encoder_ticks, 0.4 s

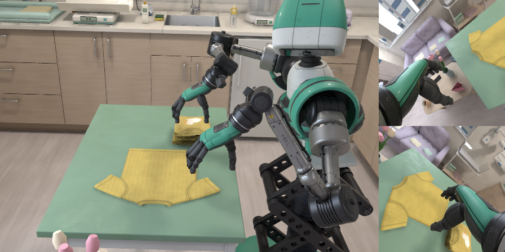R joints 107 22 -84 116 -116 97 -89, 437 42 221, 0 0 -100, 100 0 0, 84, tips 15 -3 124, 21 95 126, 4 97 125, -12 97 122, -28 97 106. L joints 11 59 42 127 72 -107 14, 380 412 275, 0 0 -100, -100 2 0, 84, tips 15 3 124, 21 -95 126, 4 -97 125, -12 -97 122, -28 -97 106. Torso joints 225. Base. Camera 439 1315 850, 0 -89 -46, -100 -2 3
3261,2294,1089,3364,723,3147,1037,84,15,-3,124,21,95,126,4,97,125,-12,97,122,-28,97,106,2175,2723,2527,3494,2869,826,2212,84,15,3,124,21,-95,126,4,-97,125,-12,-97,122,-28,-97,106,225,0,0,2048

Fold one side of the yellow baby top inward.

3250,2342,1080,3344,707,3106,981,47,15,18,124,21,77,126,4,78,125,-12,78,122,-27,80,109,2212,2845,2349,3445,2888,985,2281,47,15,-18,124,21,-77,126,4,-77,125,-12,-77,122,-27,-80,109,224,0,0,2048
